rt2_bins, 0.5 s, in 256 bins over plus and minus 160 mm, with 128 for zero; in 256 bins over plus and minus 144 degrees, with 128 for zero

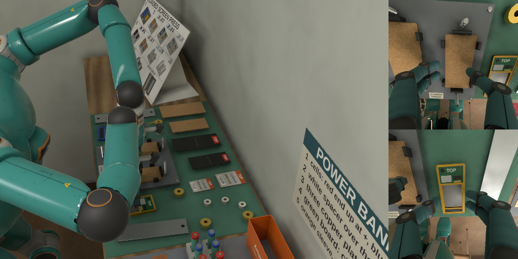R 381 -170 873, 0 0 -100, 4 -100 0, 46, tips 0 -33 146, 12 31 147, -12 31 147. L 417 -47 869, 1 0 -100, 0 -100 0, 48, tips 0 33 146, 12 -32 147, -12 -32 147. Base. Camera 331 -1036 1690, 20 79 -58, 97 -24 1

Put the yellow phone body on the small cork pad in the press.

0 128 128 128 128 128 128 160 128 128 128 128 128 128 128 128 128 121 220 135 128 129 126 135 128 133 128 128 123 128 128 123 128 128 128 128
